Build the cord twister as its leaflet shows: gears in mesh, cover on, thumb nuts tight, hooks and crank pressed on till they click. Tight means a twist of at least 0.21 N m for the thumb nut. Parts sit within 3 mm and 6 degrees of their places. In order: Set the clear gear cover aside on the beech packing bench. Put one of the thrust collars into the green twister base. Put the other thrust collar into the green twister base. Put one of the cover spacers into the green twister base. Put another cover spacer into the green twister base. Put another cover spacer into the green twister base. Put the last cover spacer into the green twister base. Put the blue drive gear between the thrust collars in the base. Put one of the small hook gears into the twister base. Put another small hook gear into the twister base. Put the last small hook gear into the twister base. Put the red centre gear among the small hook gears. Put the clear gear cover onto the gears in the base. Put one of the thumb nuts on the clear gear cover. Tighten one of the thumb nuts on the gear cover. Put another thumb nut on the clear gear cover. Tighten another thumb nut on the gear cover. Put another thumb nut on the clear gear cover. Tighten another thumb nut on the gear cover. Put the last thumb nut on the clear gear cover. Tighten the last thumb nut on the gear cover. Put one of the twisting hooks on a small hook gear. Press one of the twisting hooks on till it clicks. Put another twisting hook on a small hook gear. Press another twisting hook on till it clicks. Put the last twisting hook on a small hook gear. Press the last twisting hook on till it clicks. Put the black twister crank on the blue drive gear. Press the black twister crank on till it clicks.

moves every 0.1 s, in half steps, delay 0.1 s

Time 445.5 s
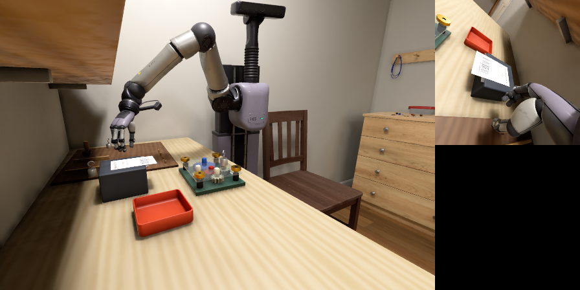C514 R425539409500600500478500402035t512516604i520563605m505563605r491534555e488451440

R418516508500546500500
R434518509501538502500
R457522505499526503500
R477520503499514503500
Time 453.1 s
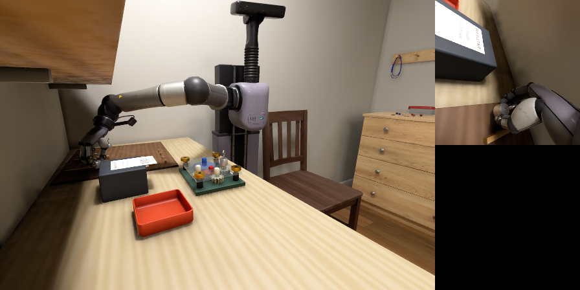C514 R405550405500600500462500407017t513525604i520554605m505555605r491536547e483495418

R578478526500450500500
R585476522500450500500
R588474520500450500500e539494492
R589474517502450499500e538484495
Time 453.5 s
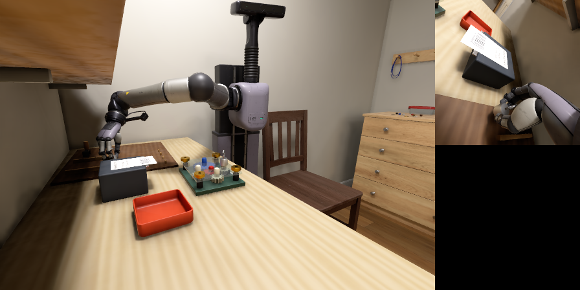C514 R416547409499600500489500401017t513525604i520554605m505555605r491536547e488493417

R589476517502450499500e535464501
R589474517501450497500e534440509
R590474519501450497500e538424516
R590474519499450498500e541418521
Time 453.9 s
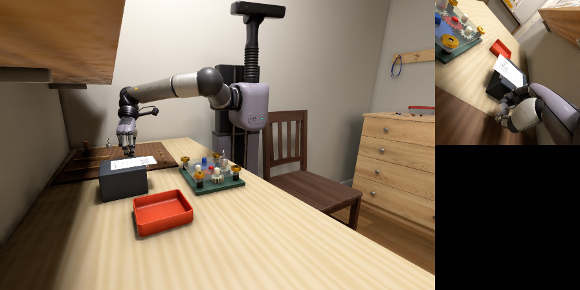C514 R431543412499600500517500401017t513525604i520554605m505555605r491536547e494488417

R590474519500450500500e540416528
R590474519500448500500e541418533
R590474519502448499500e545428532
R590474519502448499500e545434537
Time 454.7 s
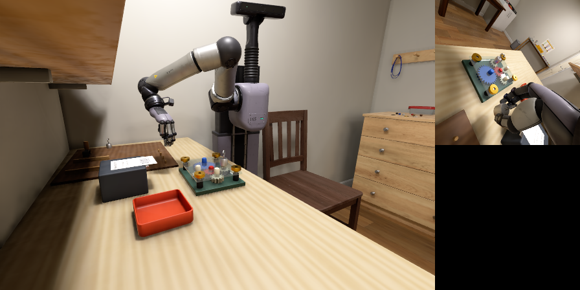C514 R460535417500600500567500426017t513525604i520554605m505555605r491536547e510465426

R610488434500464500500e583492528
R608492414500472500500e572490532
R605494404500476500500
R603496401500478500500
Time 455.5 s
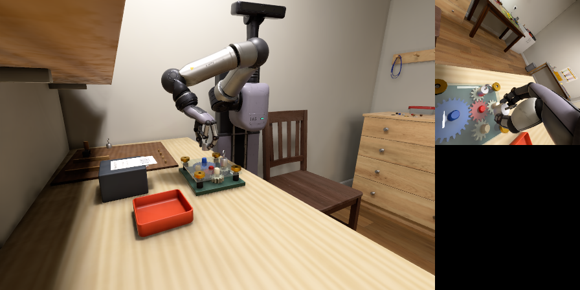C514 R494533392500600501589501453017t513525604i520554605m505555605r491536547e532465433

R525550479497496499500
R510536493
R504522500
R503510501
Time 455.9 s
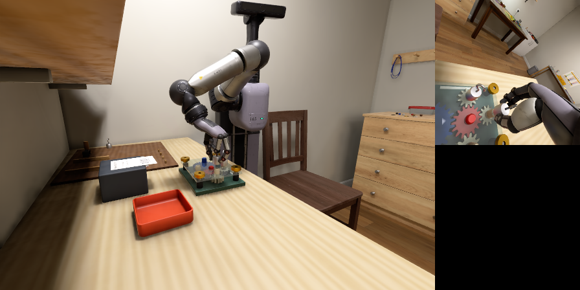C514 R500541386500600500590500457017t513525604i520554605m505555605r491536547e532467432

R503504501
hold
hold
hold
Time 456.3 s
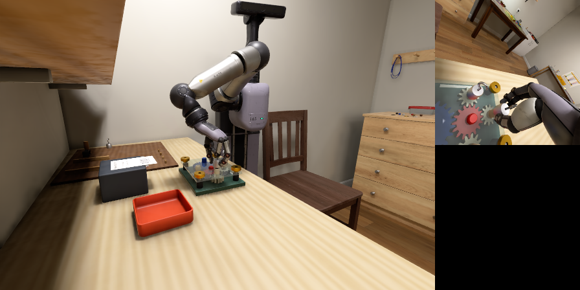C514 R500543386500600500590500457017t513525604i520554605m505555605r491536547e532468431

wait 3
R499498503
hold
hold
R502500504
R502504504
R501508502
R499508498
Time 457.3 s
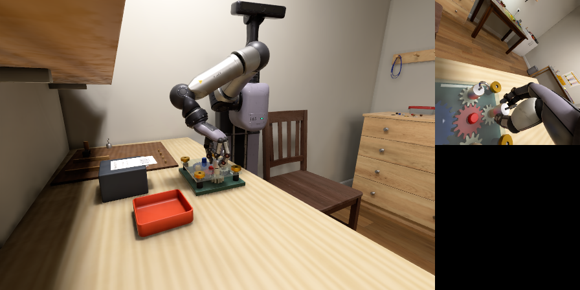C514 R500544386500600500590500457017t513525604i520554605m505555605r491536547e532468431

R496506502
R497504506
R503502510
R507502508m500491497
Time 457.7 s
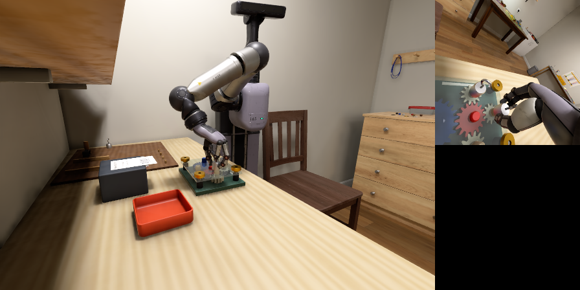C514 R499545386500600499590500457017t513525604i520554605m505555605r491536547e531469430

R508502502
R505500497
R502500495
R498500496
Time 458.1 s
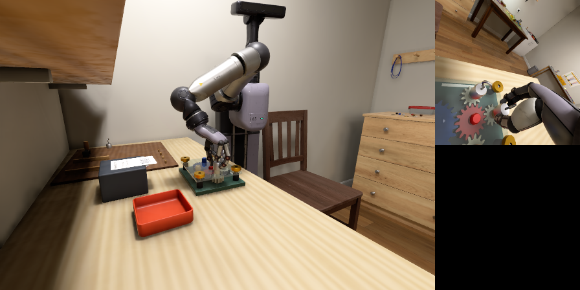C514 R500545386500600500590500457017t513525604i520554605m505554605r491536547e532469431

R497502499
R497504504
R500508504
R501508506
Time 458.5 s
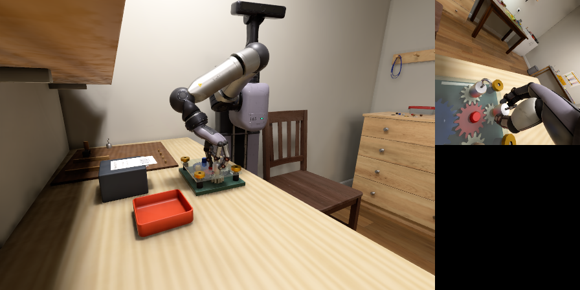C514 R499546386500600500590500457017t513525604i520554605m505554605r491536547e531469430

hold
R502502504
hold
hold
Rt501508498i499496499m500496498
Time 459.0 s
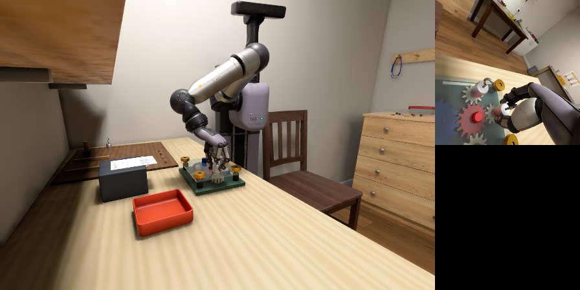C514 R500547386500600499590500457017t512525604i520554605m505554605r491536547e531469430

Rt501500500i500500501m500499500
Rt500499500i500502500m500501500
Rt500498500i500503500m500503500
Rt500497500m500503500
Rt500498500i500502500
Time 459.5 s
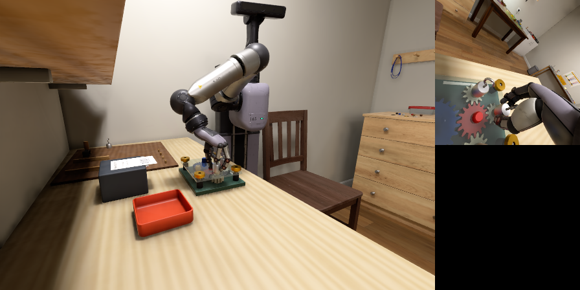C514 R499547387500600500590500457022t512522604i520556605m505557605r491536547e531469430

hold
Rt500499500i500501500m500501500r500499504
R501492502r500498505
R501482502i500501500r500498506
R501472502t500499500r500499504
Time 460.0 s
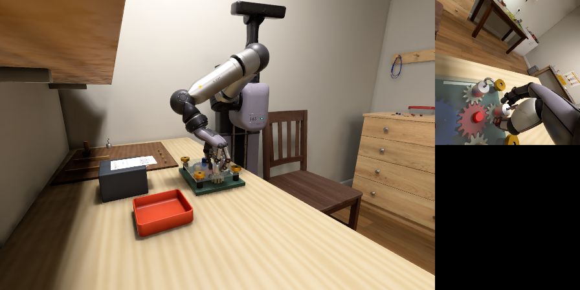C514 R499547387500600500590500457025t512521604i520558605m505559605r491535550e531469430

R501468502r500500503
R501472502r500500502
hold
hold
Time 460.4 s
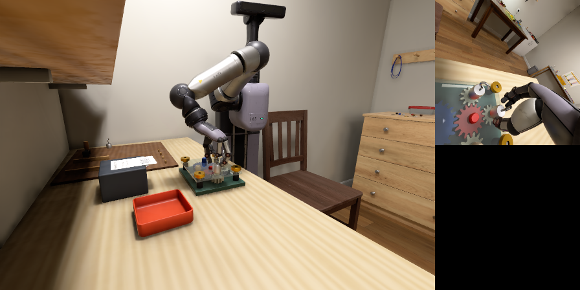C514 R499543387500600500590500457026t512520604i520559605m505559605r491534555e532467431

hold
Rt500504500i499495500m500495500
hold
Rt500504500i500495500m500495500
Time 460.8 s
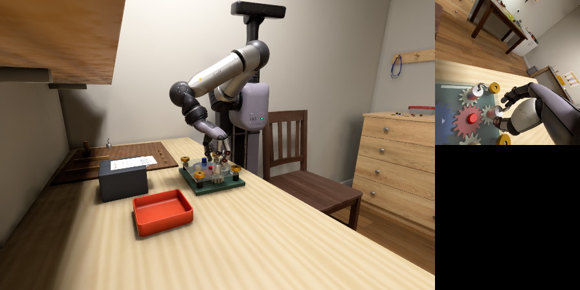C514 R499542387500600500590500457025t512521604i520558605m505558605r491534555e532467432

Rt500504500i500495500m500495500
Ri500495500m500495500
Rt500503500i500495500m500495500
Rt500503500
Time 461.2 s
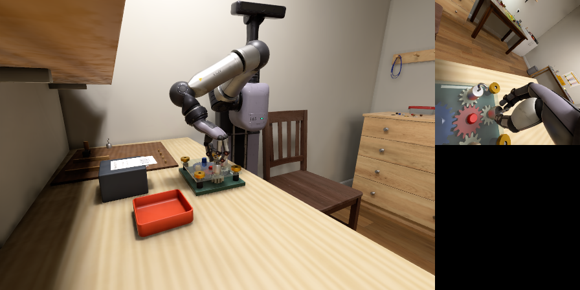C514 R499542387500600500590500457013t512526604i520551605m505551605r491534555e532467432

Rt500504500
hold
Rt501503499i499497499m500497499
Rt501511496i499494498m500493497r500500498
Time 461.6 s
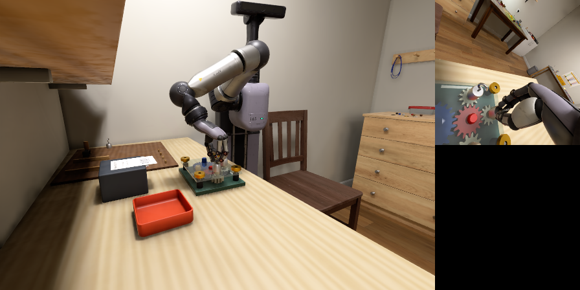C514 R499542387500600500590500457006t512529604i520548605m505548605r491534555e532467432

Rt500502499i500499499m500498499r500500501
Rt500506498i500497499m500497498r500500499
Rt501510497i499495498m499496498r500500498
R501500502t501507498i499496499m499497499
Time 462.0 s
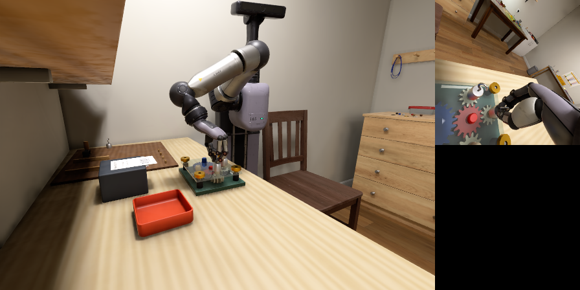C514 R499542387500600500590500457000t513533603i520545604m505545604r491534555e532467432

R503506501t501508497m500496498r500500498
R503514501r500500498
R503518501t501507498r500500498
R502520504t501505498m500497499r500500498
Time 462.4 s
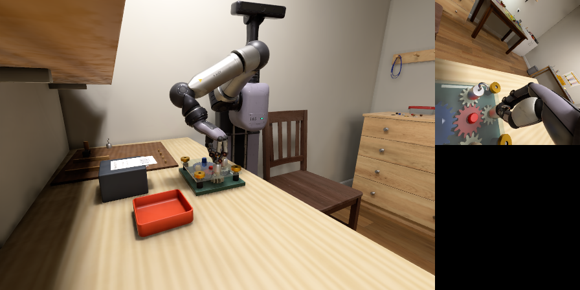C514 R499543386500600500590500457000t513536602i520544604m505544604r491534552e532467431

R502524504t501506498r500500498
R501526502503500501500r500501498
hold
R499526503
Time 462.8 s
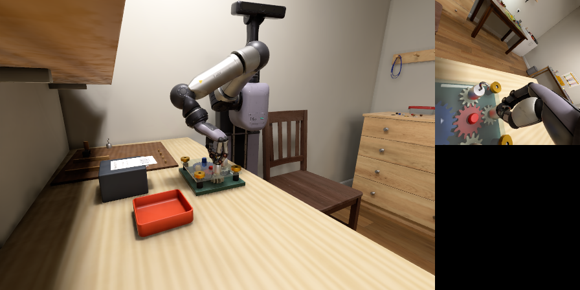C514 R500543387500600498590499457000t513535603i519543604m505543603r491534549e532468431

Rr500501498
hold
hold
R499516503
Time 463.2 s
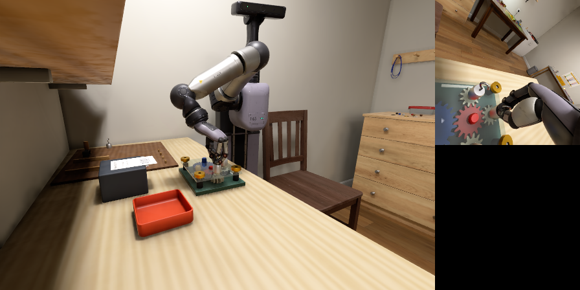C514 R500543387500600499590499457000t513535603i519543604m505543603r491535547e532468431

R499506503
R501496502
R501490502t501506498r500501500
R501488502t501501500i500502501m500503501r500500502
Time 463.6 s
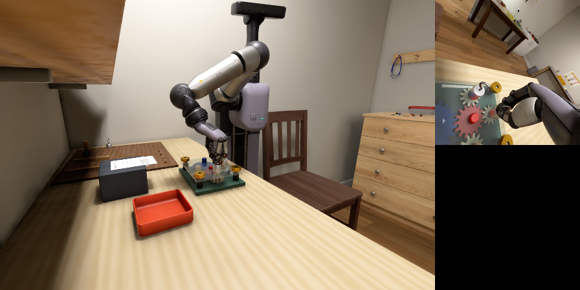C514 R500543387500600500590500457000t513535603i519544604m505543604r491536547e532468431

Rt500490501i501510501m500511501r500498505
Rt500484502i502515501m500515501r500499506
Rt500485501i500514500m500513500r500499505
Rt500491501m500507500r500499504
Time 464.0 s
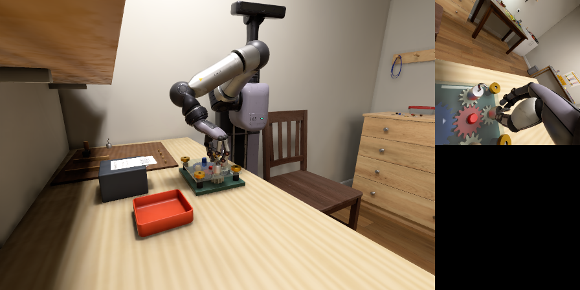C514 R499542387500600500590500457019t513524604i521555605m506556605r491534552e532467432

hold
Ri500501500
R501500502
R501508502
R501518502
